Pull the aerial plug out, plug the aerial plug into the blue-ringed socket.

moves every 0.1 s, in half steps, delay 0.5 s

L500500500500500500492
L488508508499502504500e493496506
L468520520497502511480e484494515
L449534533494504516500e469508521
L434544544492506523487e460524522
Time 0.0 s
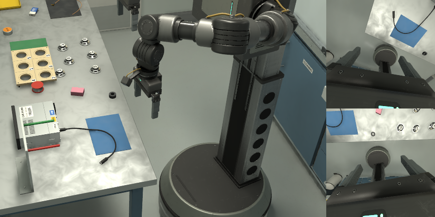C541 R474771683500600500452500588110e455696741 L495787582500600500452500588110e551702563

L423550549491506526500
L420550548491506527487
L421550544491506527500
L421550544491506527487
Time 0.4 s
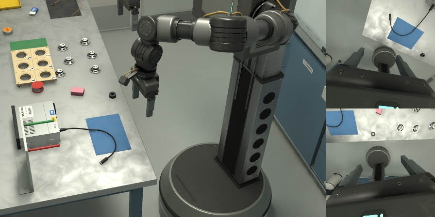C541 R475771683500600500452500588110e455696741 L489791586493600498454499589090e547702565

L421552544489506528500e453560532
L420554542489508528489e456576529
L420554540489506526500e461574532
L421554535489506526500
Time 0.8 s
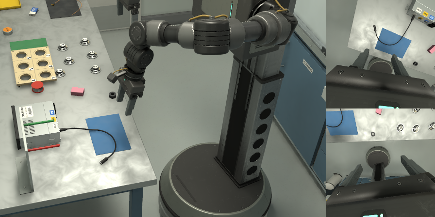C541 R474771683500600500452500588110e455696741 L470803597472596491459497591057e537710571

L418554532489506528500e465576537
L418558528487506529500e473586535
L426556519489504526500
L434550511490504522500
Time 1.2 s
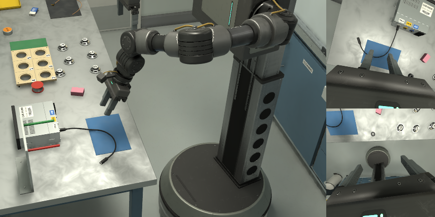C541 R474770683500600500452500588110e456696741 L453814605455588485464497593040e527725578

L451538502490504517500
L468526497493502512500
L482514497496502509500
L493506496
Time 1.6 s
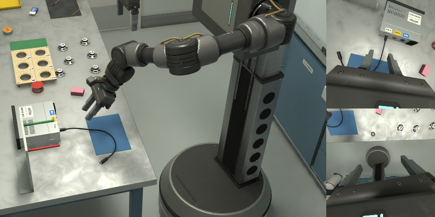C541 R474771683500600500452500588110e455696741 L438825610440578481467498594040e521741587

hold
hold
hold
L479520493500502500494
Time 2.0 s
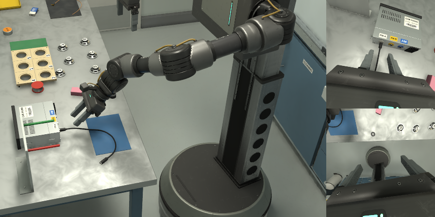C541 R474771683500600500452500588110e455696741 L430832610433571478469500595040e519748592

L462540484500502500487
R500500500 L460542484500502500500
L467534487500502500494e490530536
L477522494
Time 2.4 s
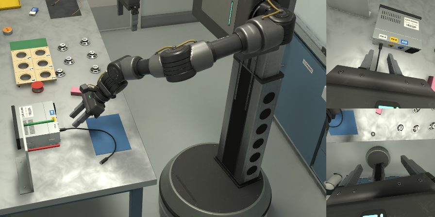C541 R474771683500600500452500588110e455696741 L429832610432571478470500595040e519749591

L487512498
hold
hold
hold
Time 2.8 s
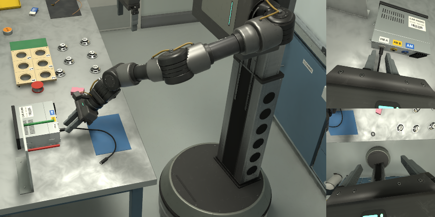C541 R474771683500600500452500588110e455696741 L421841606433571479471500596021e517756598

L499500498500498500479
L500500500
L501500502500500500500
hold
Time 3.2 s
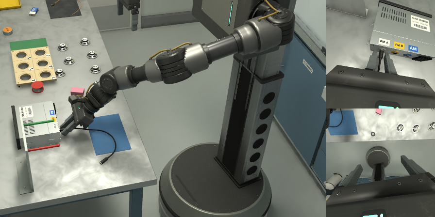C541 R474770683500600500452500588110e456696741 L420842606432571480471500596021e517758601

hold
hold
L509500502
L518500505
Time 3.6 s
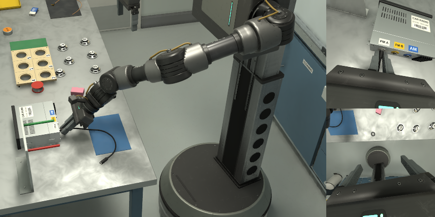C541 R474771683500600500452500588110e456696741 L420842606432571479471500596010e517758601

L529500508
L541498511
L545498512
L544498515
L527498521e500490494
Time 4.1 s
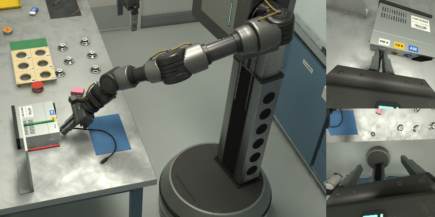C541 R474771683500600500452500588110e456696741 L420842606432570479471500596010e517758600

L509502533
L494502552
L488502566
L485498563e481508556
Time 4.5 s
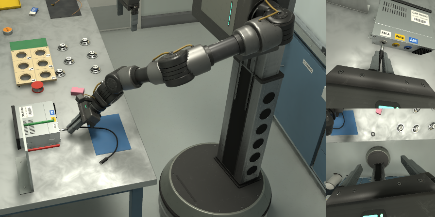C541 R475770683500600500452500588110e456696741 L429841609432571479471500596010e519756594

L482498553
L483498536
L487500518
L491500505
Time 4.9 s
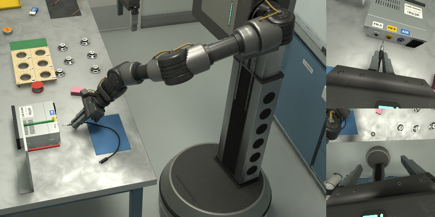C541 R474771683500600500452500588110e456696741 L428842621433571479471500596011e517757600

L494500500
hold
hold
L500500500
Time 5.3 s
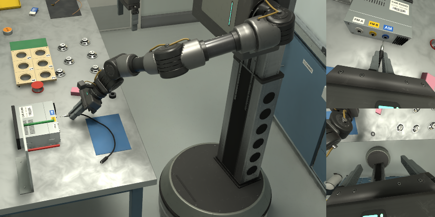C541 R474771683500600500452500588110e456696741 L424842627433571479471500596010e514758608

hold
hold
hold
hold
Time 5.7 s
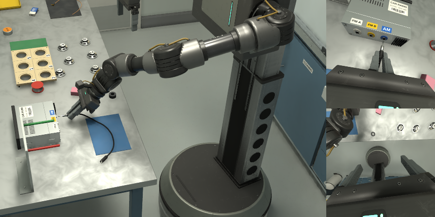C541 R474771683500600500452500588110e456696741 L423842627432571479471500596010e514759609

hold
L489498497
L476498495
L471500494
L473500493
L475498493
L475500493
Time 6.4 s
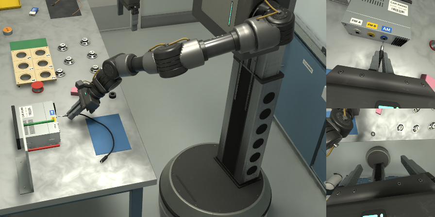C541 R474771683500600500452500588110e456696741 L423842627432571479471500596010e514759610

L473500491
L468500490
L473500491
L481500493
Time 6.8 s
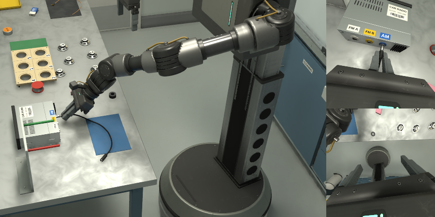C541 R475770683500600500452500588110e456696741 L417842625433571479471500596010e513761615

L490500495
L495500497
L502500499
L504500501
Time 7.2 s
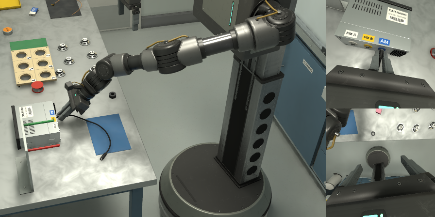C541 R475770684500600500452500588110e456696741 L414842624433572479471500596010e513763620

hold
hold
hold
R500500500
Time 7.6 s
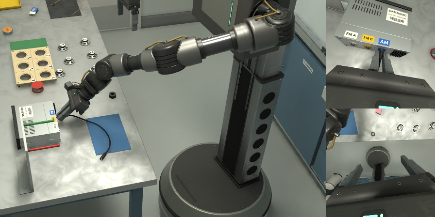C541 R474771683500600500452500588110e456696741 L414842624433571479471500596010e513762618

hold
hold
L504498501500500500516
hold
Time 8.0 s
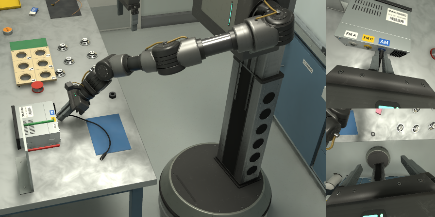C541 R474771683500600500452500588110e456696741 L414842624432571479471500596010e513762618

hold
hold
L507494502500500500519
R500500500 L523478508
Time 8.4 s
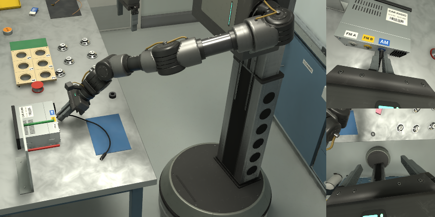C541 R474771683500600500452500588110e456696741 L414842624432571479471500596010e513762618

L543456513500500500520
L563434515
L570424517
L564430519
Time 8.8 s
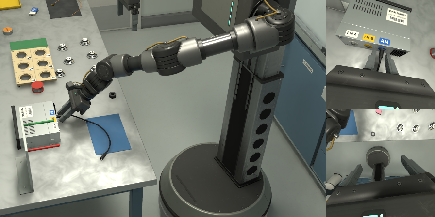C541 R474771683500600500452500588110e456696741 L416841625432571479471500596045e513762616

L548450515
L523474508
hold
hold
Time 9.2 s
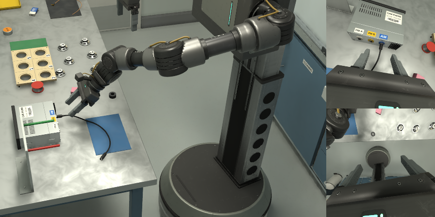C541 R475770683500600500452500588110e456696741 L429827629432570480471500596060e515751602

hold
hold
hold
hold
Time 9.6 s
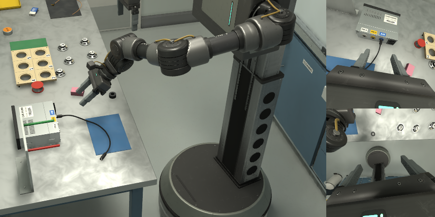C541 R474771683500600500452500588110e456696741 L433822630432571479471500596060e516747598

hold
hold
L502500499
hold
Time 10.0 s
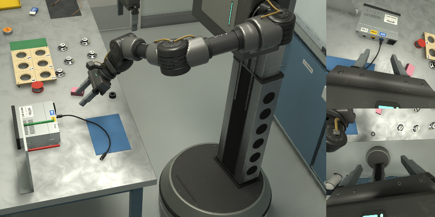C541 R474771683500600500452500588110e456696741 L433822630432571479471500596060e516747598

hold
hold
hold
hold
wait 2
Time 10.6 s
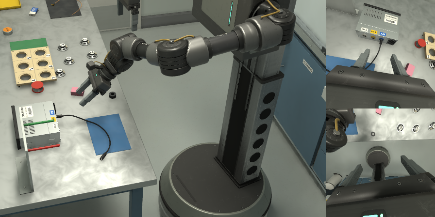C541 R474771683500600500452500588110e456696741 L434822630432571479471500596060e516747598

hold
hold
hold
hold
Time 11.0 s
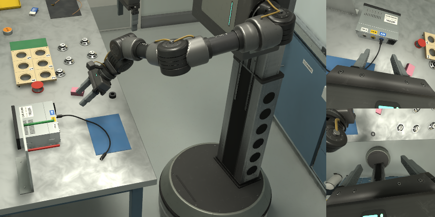C541 R474771683500600500452500588110e456696741 L434822630432571479471500596060e516747598

done
